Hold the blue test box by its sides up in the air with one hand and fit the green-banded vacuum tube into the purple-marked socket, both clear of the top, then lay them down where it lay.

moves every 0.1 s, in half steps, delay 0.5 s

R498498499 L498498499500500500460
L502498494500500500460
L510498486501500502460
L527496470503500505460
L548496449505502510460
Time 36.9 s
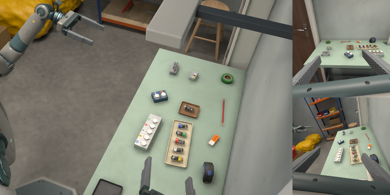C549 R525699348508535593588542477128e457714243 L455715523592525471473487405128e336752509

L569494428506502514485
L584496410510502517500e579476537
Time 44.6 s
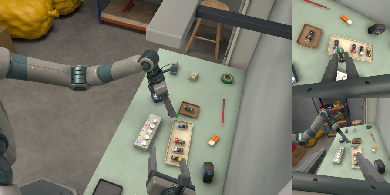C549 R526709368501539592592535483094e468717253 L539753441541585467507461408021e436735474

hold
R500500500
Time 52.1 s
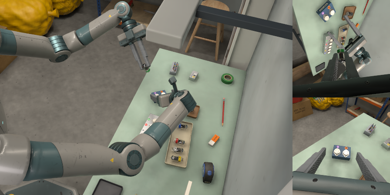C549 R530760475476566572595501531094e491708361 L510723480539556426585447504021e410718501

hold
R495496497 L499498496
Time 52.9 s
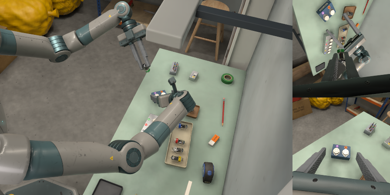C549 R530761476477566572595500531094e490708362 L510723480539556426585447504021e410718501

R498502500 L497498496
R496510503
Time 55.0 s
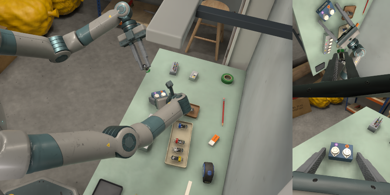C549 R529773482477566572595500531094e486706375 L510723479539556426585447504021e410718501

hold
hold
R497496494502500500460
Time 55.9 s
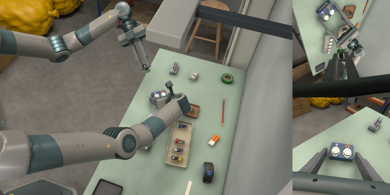C549 R529773481477566572595500531072e486706374 L510723479539556426585447504021e410718501

hold
hold
hold
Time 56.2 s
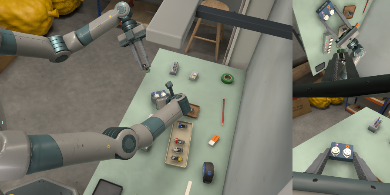C549 R529773481477566572595500531069e486706374 L510723479539556426585447504021e410718501

R497494494 L499498496500498502500
R497490494 L501498494501496504500
R497478494 L504500489501492506500
R497466494502502498500 L507500484500486510500
R495450493506506497500 L512502477499480516500
R492440489511510494500 L515504473500474522500
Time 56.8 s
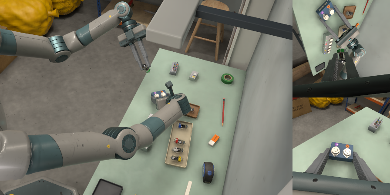C549 R529773482477566572595500531069e486706374 L510723479539556426585447504021e410718501

R489430486519514492500e500550413 L516504468501470524500
R484426483524520489500e492558404 L518506468501468526500
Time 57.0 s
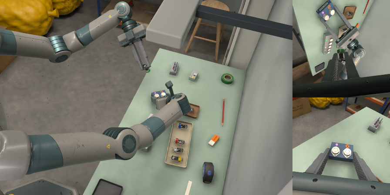C549 R529772481477566572595500531069e486706373 L510723479539556427586448506021e410718501

R482422481528524486500e483562401 L518508468499468525500
R482422479530524486500 L517510472499470525500
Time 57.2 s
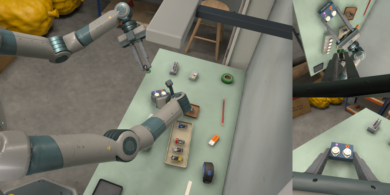C549 R529770481478566572595500530069e487707372 L511724478540557428587451509021e410719501

R482424481528524486500 L514514479500476520500
R482432483526520489500 L511518486501482514500
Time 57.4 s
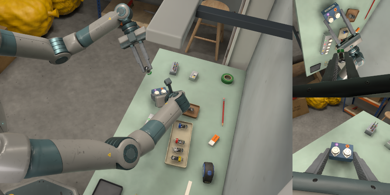C549 R528766481481564574596497527069e488709366 L512724476541560431589456515021e410719500

R485446487521516492500 L509518492
R488462490515512493500 L506514497501494504500
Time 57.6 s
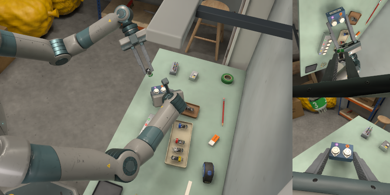C549 R528760480487560579597493521069e487714358 L514725474543563435590463523021e411720498

R493476493509506496500 L502508500
hold
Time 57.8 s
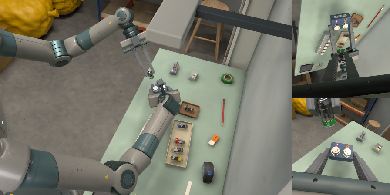C549 R526753478497553585598486512069e485721347 L515726471544566439590470532021e412721496

hold
hold
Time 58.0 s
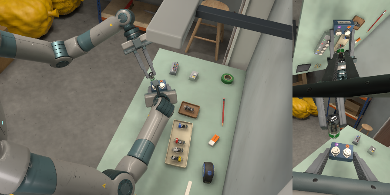C549 R525749477502549587598483507069e484722344 L516727470544567440590472534021e412721496

hold
hold
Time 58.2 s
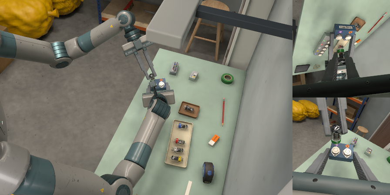C549 R524747476506545589598482503069e483725341 L517729470544568441589473536021e412721495

hold
R498500500
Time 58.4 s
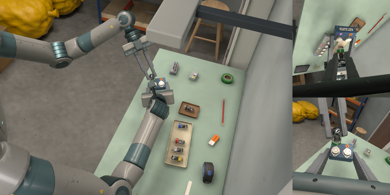C549 R524746476506544589598481502069e482725340 L517729470544568441589473536021e412721495

hold
hold
R498498500
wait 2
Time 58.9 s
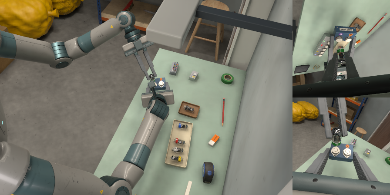C549 R524746476506544590598481502069e482725340 L517729470544568441589473536021e412721495

R498496498502502500500 L498504500
L500510502498498500500
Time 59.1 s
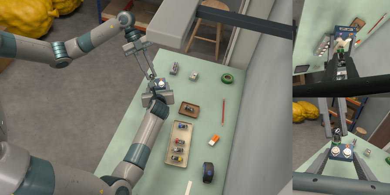C549 R524746476506544590598481503069e482725340 L517729470544568441589473536021e412721495

R498498498502504500500 L501518504
L503524506498496500500
L503522506
L503518504
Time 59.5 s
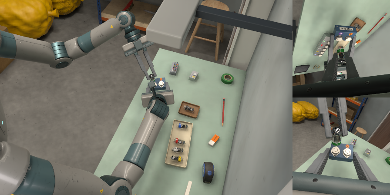C549 R524746477506544590598481503069e482725340 L517729471544568441589473536021e412721495

hold
hold
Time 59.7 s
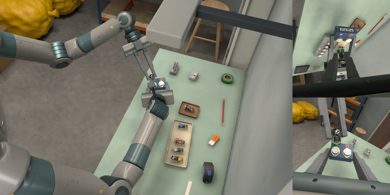C549 R524746476507544590598481502069e482726340 L517730471544568441589474536021e412722495

hold
hold
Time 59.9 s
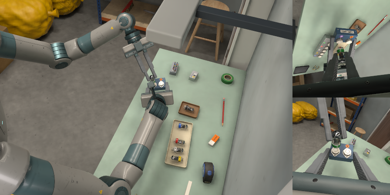C549 R524746477508543590598481501069e481726340 L517732471544567441589474537021e412722495

L498500498500500498500
hold
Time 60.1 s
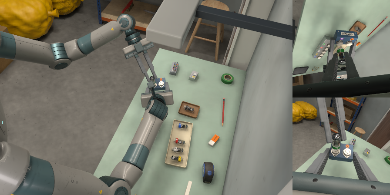C549 R524746477508543590598481501069e481726340 L518734472545567441589474538021e411723494

L498502500500498498500
L498502500500498498500
R497494496502500502500 L500504500502498498500e502504491
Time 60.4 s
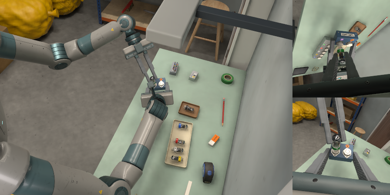C549 R524746477508543590598481501069e481726340 L518734472545567441589474538021e411723494

L500506500e507502493
R497494494 L502506500502502500500
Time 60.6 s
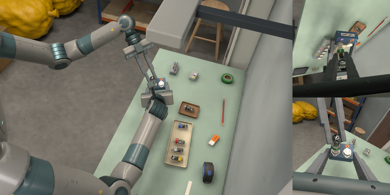C549 R524746477508543590598481501069e481726340 L518734472545567441589474538021e411723494

R497492496 L500506500502504502500
hold
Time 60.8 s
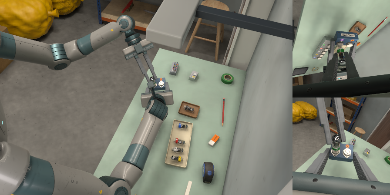C549 R524746477508543590598481501069e481726340 L518735472546567441588473538021e411723494

L500506502504504501500
R495488497502498502500 L500506500504500501500
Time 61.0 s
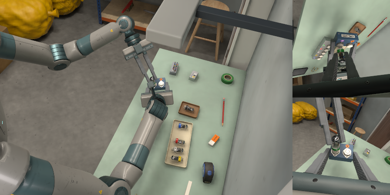C549 R524746477508543590598481501069e481726340 L518735472546567442588473539021e410724494

L500506500502498500500
L498504500502496500500
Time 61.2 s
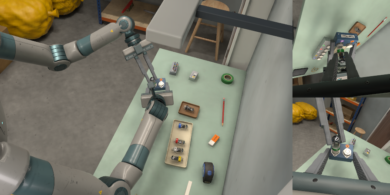C549 R524746476508543590598481500069e481726340 L518736472546567441588473538021e410724493

hold
hold
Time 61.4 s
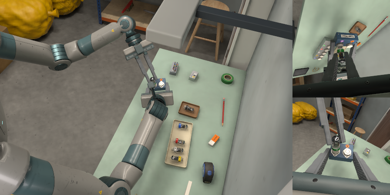C549 R525746476508543590598481500069e481726340 L518736472544567441589473536021e411723494

hold
R495488497 L500508502
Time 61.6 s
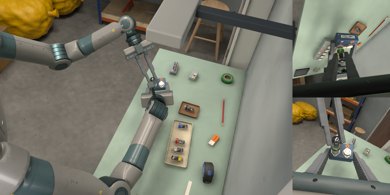C549 R525746476508543590598482500069e481726340 L518736472544568441589473536021e412723494

R495488495504500501500 L500510502
R495486495 L502514502504498501500
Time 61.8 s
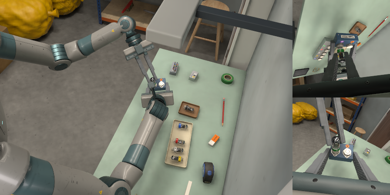C549 R525746476507543590598482501069e481726340 L518736472545567441589473537021e411723493

R495482495 L503514504
R495480495505498503500 L503516504
R493478493 L503518506506496501500
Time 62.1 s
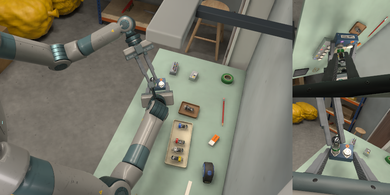C549 R524746476507543590598482501069e481726340 L518736472545567441589473537021e411723493

R493476493507496503500 L503520506
L503522507
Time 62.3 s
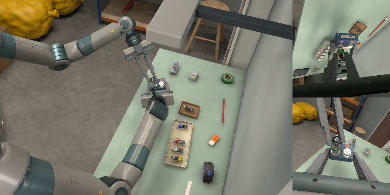C549 R525747476508543590598482500069e481726339 L518736472545567441589473536021e411723493

hold
R491476496507498503500 L502518508
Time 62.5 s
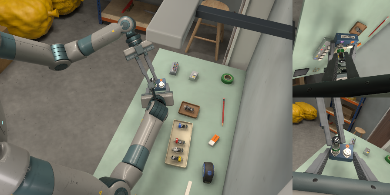C549 R525747476508543590598482500069e481727339 L518736472544567441589473536021e411723493

R491480498 L499512506
R494484499504498501500 L499508506504496501500
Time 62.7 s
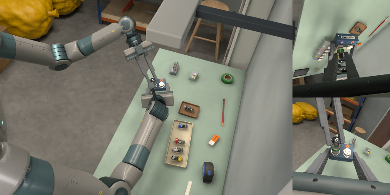C549 R525747476508543590598482500069e481726339 L518737472544567441589473536021e411723493

R494488501502498500500 L499504504502498500500
R496490501500500498500 L497500505
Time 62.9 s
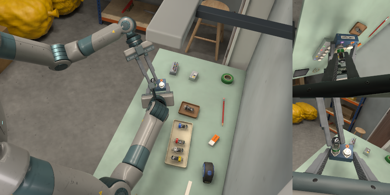C549 R525747476507543590598482501070e481726339 L519737472545567441589473536021e411723493

R496494503 L496498503500498498500
R498498502498502498500 L496494501
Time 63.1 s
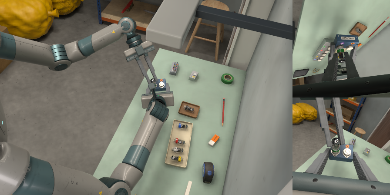C549 R525746475507543590598482500069e481726339 L519738472544567441589473536021e411723493

hold
L498494498500500500500
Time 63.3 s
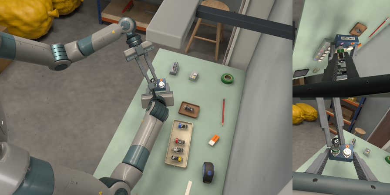C549 R525746476507542590598482501069e481727339 L518737472544568441589473537021e411723493

hold
hold
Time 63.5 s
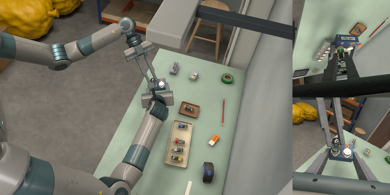C549 R525746476507543590598482501069e481726339 L518737472545567441589473537021e411723493

hold
R498500498502500500500 L498496498500500500520
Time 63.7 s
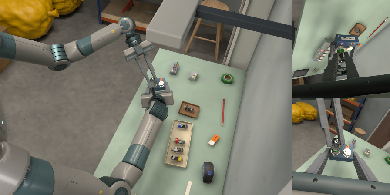C549 R524746476508543590598481501069e481726340 L518737473545567441589473537021e411724494

hold
R498496498504500501500 L498498498
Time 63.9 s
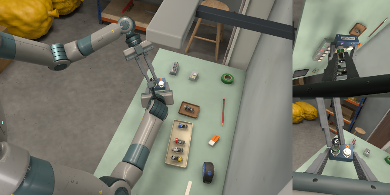C549 R524746476508543590598481501069e481726340 L518737473545567441589473537021e411724494

R498494498504500501500
R498494498504498501500 L493492503
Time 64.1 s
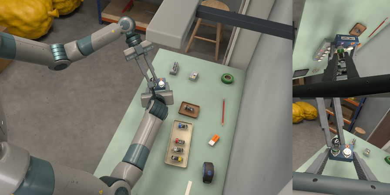C549 R524746476508543590598481501069e481726340 L518737473545567441589473537021e411723494

L488482512
L478466525
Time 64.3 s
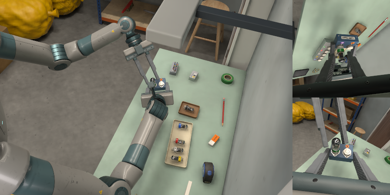C549 R525746476508543590598481500069e481726340 L518737473545567441589473537041e411723494

R498496498502500500500 L473450532
R500500498500498500500 L470434534
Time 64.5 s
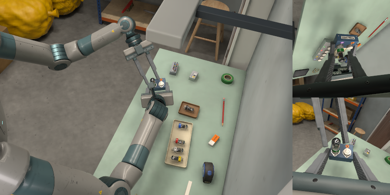C549 R524746476508542590598481500069e481727340 L518737473545567441589473537041e411723494

R500508500496496503500 L473424530e505474526
R503524506491490506500 L481424518
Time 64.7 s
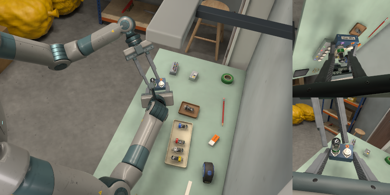C549 R524746476507541591598482501069e481727339 L518736473545567441589473537041e410723494

R506540509483484509500 L490434510
R510558512478478512500 L494454503
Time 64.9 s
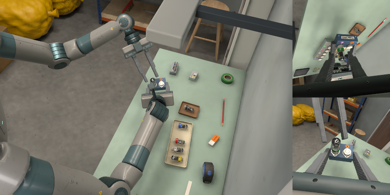C549 R525746476507541591598482501069e481727339 L516733476545567441589473537041e410722496

R513568516472474514500 L496474501
R515574515470472514500
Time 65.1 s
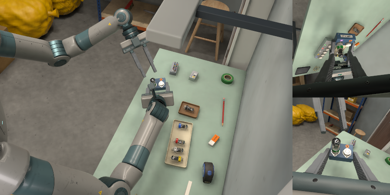C549 R525746476506541591598482501069e481727339 L514729478545567441589473537041e409721498

R511572516472472514500
R508568511476478511500 L498496498500500498500
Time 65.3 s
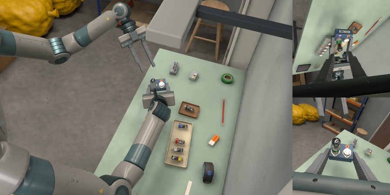C549 R525748477503544590599484504069e482726340 L513723480545567441589472537041e410720500

R505562507481482510500
R502550502487490505500 L497496496
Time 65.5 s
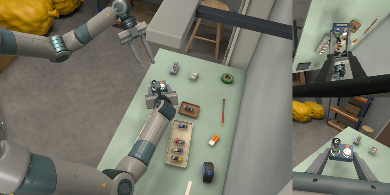C549 R526753478496549587599488511069e484723345 L513720480545567441589473537041e411718501

R500538498493494503500
R497524496
